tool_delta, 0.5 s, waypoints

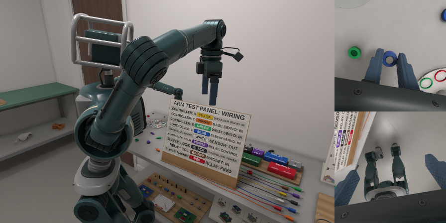R 140 216 683, 0 100 0, 4 0 -100, 110. L 82 637 1415, 3 99 -17, -99 1 -14, 23. Base. Camera 701, 0 37 93, 100 0 0

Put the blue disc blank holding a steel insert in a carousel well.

R500500500 L415586485510500446477 B500500500
